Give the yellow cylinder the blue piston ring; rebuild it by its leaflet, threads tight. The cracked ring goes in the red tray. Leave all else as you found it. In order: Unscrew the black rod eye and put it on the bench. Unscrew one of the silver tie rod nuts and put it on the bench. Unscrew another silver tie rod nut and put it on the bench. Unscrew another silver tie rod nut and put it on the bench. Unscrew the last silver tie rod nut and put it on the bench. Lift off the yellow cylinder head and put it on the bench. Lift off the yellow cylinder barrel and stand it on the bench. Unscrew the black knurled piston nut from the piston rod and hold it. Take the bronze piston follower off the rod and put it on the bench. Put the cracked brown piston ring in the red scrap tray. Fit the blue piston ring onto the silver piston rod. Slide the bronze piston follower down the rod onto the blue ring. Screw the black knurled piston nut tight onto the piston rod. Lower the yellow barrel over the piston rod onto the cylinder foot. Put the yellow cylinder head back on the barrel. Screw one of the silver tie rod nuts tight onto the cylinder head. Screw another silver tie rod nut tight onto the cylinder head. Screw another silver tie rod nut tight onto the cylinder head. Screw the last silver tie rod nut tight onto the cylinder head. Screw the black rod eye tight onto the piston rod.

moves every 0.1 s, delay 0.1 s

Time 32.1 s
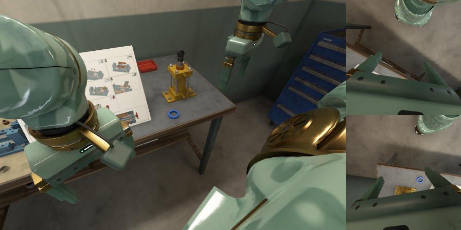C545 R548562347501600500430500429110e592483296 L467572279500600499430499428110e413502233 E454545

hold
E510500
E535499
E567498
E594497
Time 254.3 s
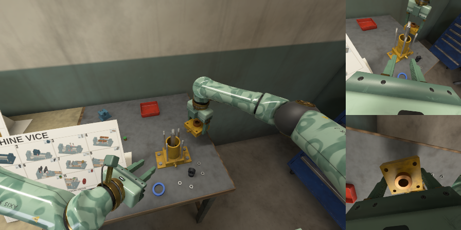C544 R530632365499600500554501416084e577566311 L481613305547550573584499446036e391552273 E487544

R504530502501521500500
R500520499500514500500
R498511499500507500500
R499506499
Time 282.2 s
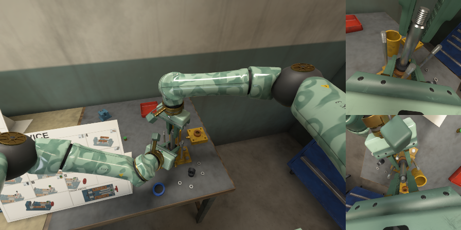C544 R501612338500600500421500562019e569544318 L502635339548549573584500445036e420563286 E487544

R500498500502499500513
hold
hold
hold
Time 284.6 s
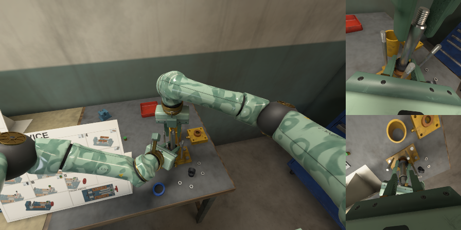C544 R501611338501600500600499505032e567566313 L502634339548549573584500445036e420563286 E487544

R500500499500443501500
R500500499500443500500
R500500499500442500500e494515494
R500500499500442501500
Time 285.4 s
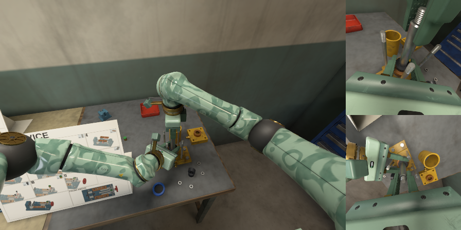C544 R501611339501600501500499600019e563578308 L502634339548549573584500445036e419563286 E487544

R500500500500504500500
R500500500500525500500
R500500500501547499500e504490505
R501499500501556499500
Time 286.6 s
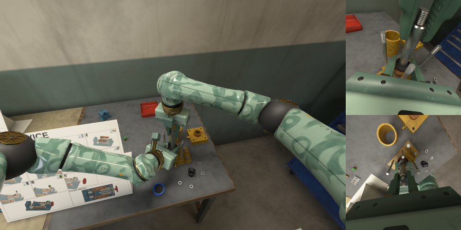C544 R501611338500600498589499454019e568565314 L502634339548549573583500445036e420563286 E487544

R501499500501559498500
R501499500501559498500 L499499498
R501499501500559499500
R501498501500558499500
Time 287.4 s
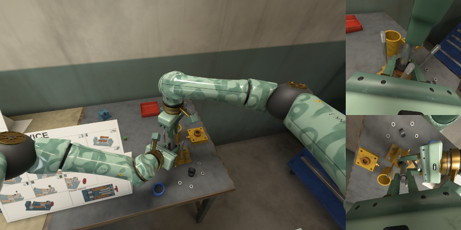C544 R501612338499600499435498424019e570555316 L502634339548549573583500445036e419563286 E487544

R501498501501558499500
R500498500501559499500
R500498500501558499500 L500498498
R500498500501557499500e499489501
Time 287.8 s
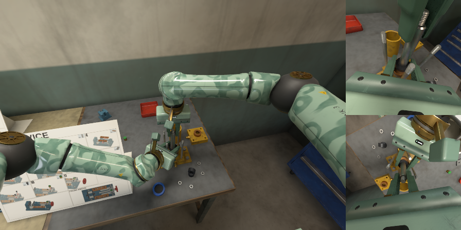C544 R501612338499600499400499503019e570549317 L502634339548549573583500445036e419563286 E487544

R500498501502554500500
R500498501502534500500
hold
hold
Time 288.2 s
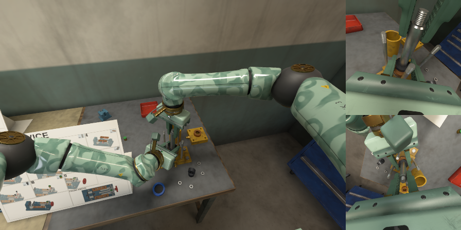C544 R501612338500600500421500561019e569544318 L502634339548549573584500445036e419563286 E487544

hold
R500498501502500500513
hold
hold
hold
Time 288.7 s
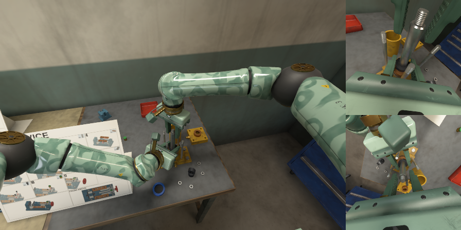C544 R501611339500600501421500562032e569544318 L502634339548549573584500445036e419563286 E487544

R500499499500487501500
R500499498500464501500
R500500498500450500500
R500500499500446500500
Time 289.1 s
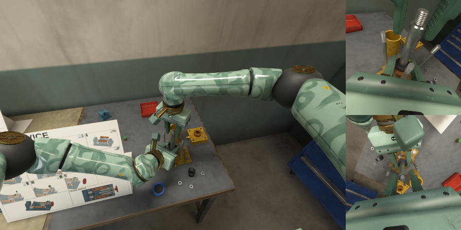C544 R501611339499600501408498539032e570546317 L502634339548549573584500445036e419563286 E487544

R500500499500445500500
R500500499500445500500
R500500499499445500500
R500500499499445500500
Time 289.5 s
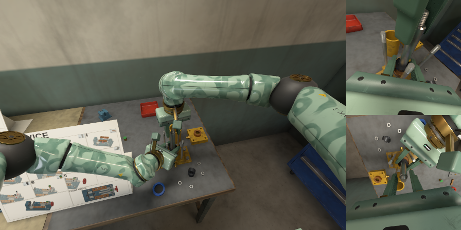C544 R501611338499600500410499457032e570551317 L502634339548549573584500445036e419563286 E487544

R500500498500445500500e499514497
R500499498500444501500
R500499499500445501500
R500500499500446500500
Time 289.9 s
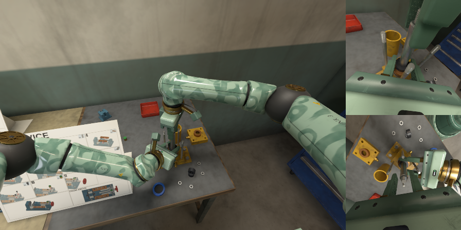C544 R501612338499600498483498401032e569558316 L502634339548549573584500445036e419563286 E487544

R500500499500445500500
R500500499500445501500
R501500499500445501500
R501499499500444500500e496513497
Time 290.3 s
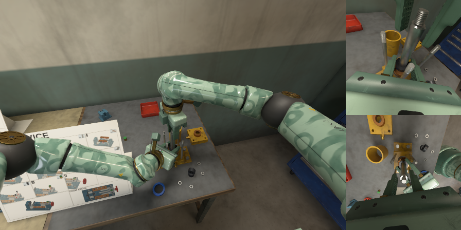C544 R501612338500600498554498416032e568561315 L502634339548549573583500445036e419563286 E487544

R500499499500444500500
R500500499500445501500
R500500499500458501475
R500500499500481500500
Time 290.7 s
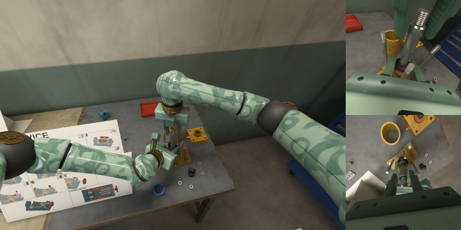C544 R501611338502600499599498487032e567566313 L502634339548549573583500445036e419562286 E487544

R500499500500495500500
hold
R501499499501513500500
R501499499501536499500
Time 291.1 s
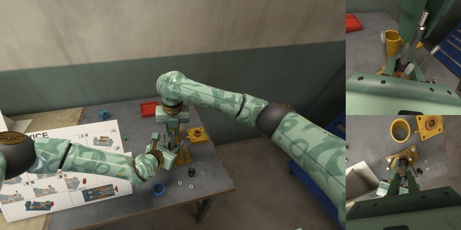C544 R501611338501600499600499504020e567567313 L502634339548549573584500445036e419562286 E487544

R500499499500552499500e501490503
R500499500500556499500
R500499499500556499500
R500499499501556499500
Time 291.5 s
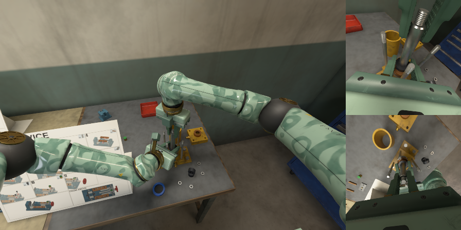C544 R501612338501600499579499439019e568564314 L502634339548549573583500445036e419563286 E487544

R500499500501556499500
R500499500500557499500
R500499500500556499500e502491502
R500498500501556499500
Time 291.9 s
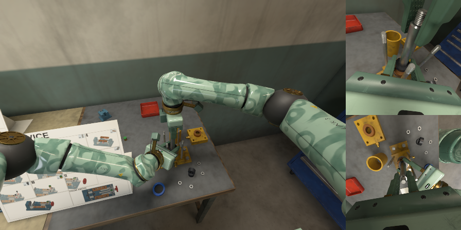C544 R501612338500600498505498400019e569558316 L502634339548549573584500445036e419563286 E487544

R500498501501556499500
R500498501501556500500
R500498501502556500500
R500498501502556499500
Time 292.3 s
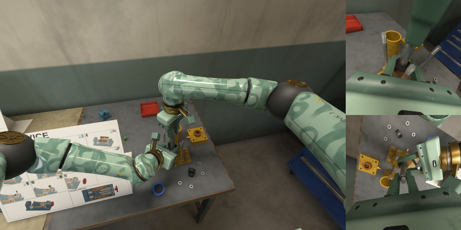C544 R501612338499600498427498432019e570553316 L502634339548549573584500445036e419562286 E487544

R500498501502556499500
R500498501502556499500 L500498498
R500498501502556500500e500491501
R500498501502556500500
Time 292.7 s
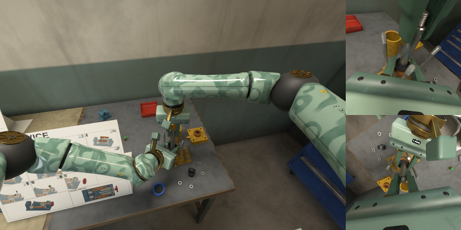C544 R501612338499600499401499512019e569547317 L502634339548549573584500445036e419562286 E487544

R500498501501543500500 L500498497
R500498501501520500500 L500495497
L500494497
hold
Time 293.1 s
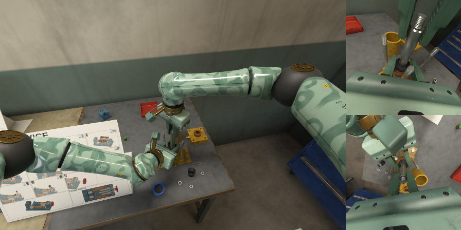C544 R501612338499600500426500567019e569544318 L502632339548549573584500445036e419561286 E487544

hold
hold
R500498500502499500513
hold
hold
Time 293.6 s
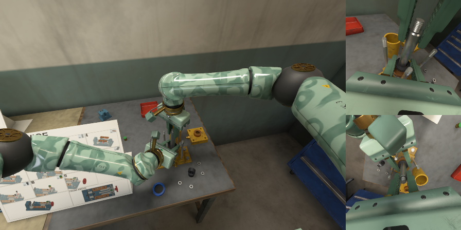C544 R501612338499600501426499567031e569544318 L502632339548549573584500445036e419561286 E487544

R500499500500500500500
R500493500
R500480499
R500475499501494500500
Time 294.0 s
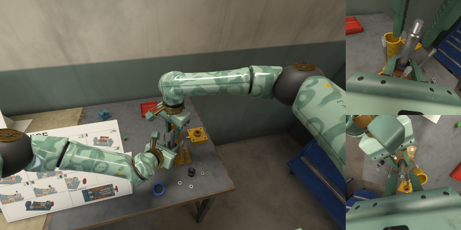C544 R501610339499600501426499567032e569543318 L502632339548549573584500445036e419561286 E487544

R501479498502485502500
R503486497504474504524
R507493495506462505500
R509499494508455505500
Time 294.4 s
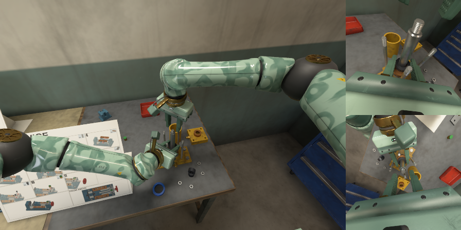C544 R502601338496600504413494548037e573540317 L502632339548549573583500445036e419561286 E487544

R510503494510454505500
R510505493512453504500
R509506493514454503500
R509507494515455502500
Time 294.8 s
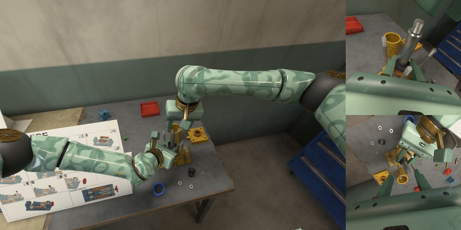C544 R506602335483598512404485478056e585547313 L502632339548549573584500445036e419561286 E487544

R509507494517455501500
R508507494518456500500
R508508494520456499500
R508508494521457498500
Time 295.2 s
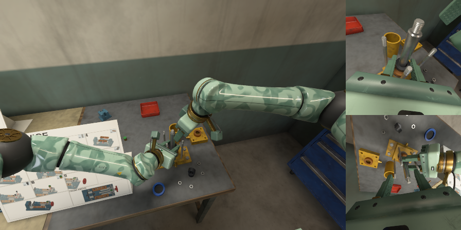C544 R510605333470593520441498419056e596555307 L502632339548549573584500445036e419561286 E487544

R508508495523458497500
R508508495524459496500
R508508495525459495500
R507509495527461495500
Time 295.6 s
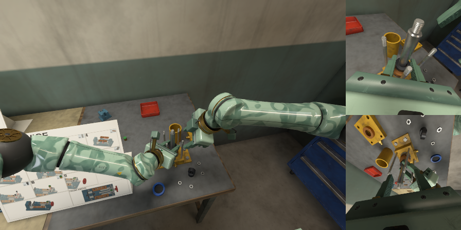C544 R513610330456585529510537408056e608560297 L502632339548549573584500445036e419561286 E487544

R507509495528462494500
R507509495529462493500
R506510495531463492500
R506511496533465491500 L500494499
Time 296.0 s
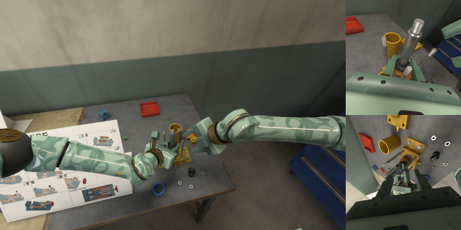C544 R516613328447577535555562444056e614561291 L502632339548549573584500445036e419561286 E487544

R506511496533466491500 L500486499
R504511497533467490500 L500474499
R502511498535469489500 L500462499
R500512499536471489500 L500456499
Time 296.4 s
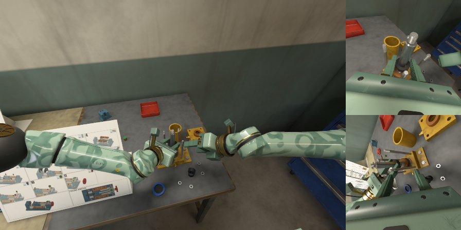C544 R518618327437566541576563515056e619562285 L502626339548549573584500445036e417556287 E487544

R498512500537472489500 L500453499e496459503
R494511503537474488500 L500457499
R489509506535477488500 L500468499
R485509509527484491500 L497478495
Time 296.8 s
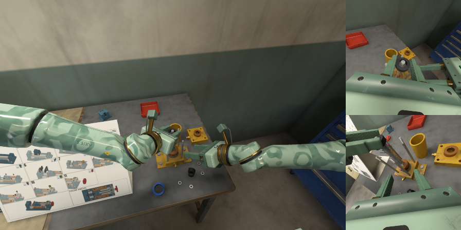C544 R516624328428552546562518576056e617567284 L502605339548549573584500445036e414537288 E487544

R482511511513493497500 L492487488
R483510511 L485494478
R486508509 L479498467
R491505505 L476499462
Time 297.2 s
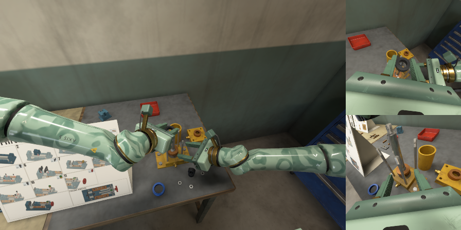C544 R510628332426547547554500584056e612573286 L498600333548549573584500445036e410535286 E487544

L475500460
L479500466
L484501475
L491501484
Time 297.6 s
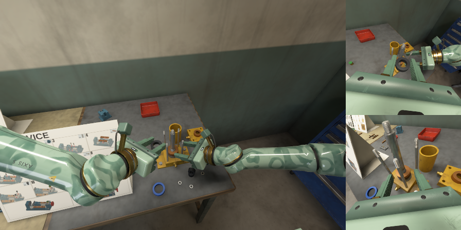C544 R508630334426548548554500584056e610574288 L488600317548549573584500445036e398537280 E487544

hold
L499500499
hold
hold
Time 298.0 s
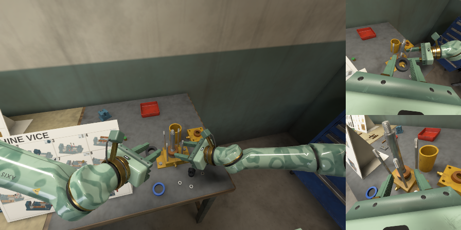C544 R507630334426548548554500584056e610574288 L485600313548549573584500445036e395538278 E487544

hold
R494503503
R489506505
R487508506
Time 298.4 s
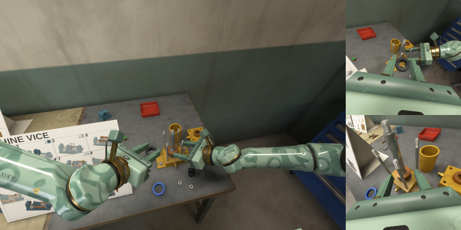C544 R505631335426548548554500584056e608576289 L485600313548549573584500445036e395538278 E487544

R487507506
R487507506499500500500
R489507506
R493504503
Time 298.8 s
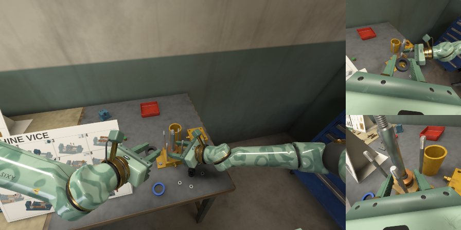C544 R500634338426548547554501584056e603578292 L485600313548549573584500445036e395538278 E487544

hold
hold
R499499499500500500460
R499499499500500500460
R500500500500500500460
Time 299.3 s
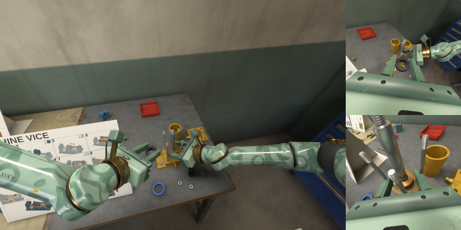C544 R499635338426548547554501584048e602579292 L485600313548549573584500445036e395538278 E487544

R501499500500500500490
R500499500500500500490
R500499500500500500490
hold
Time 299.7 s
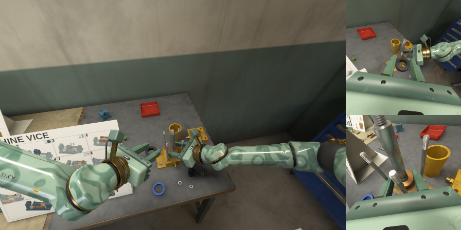C544 R499635338426548547554501584048e602579293 L485600313548549573584500445036e395538278 E487544

hold
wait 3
R500493499
R500484499
R500474500
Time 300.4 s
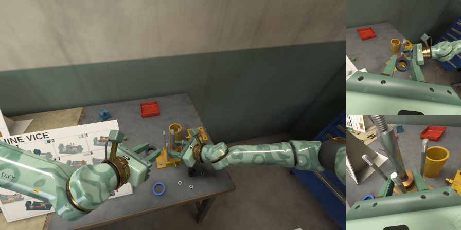C544 R499633338426548547554501584048e602578293 L485600313548549573584500445036e395538278 E487544

R500464500
R500456500
R499450500
R499450499
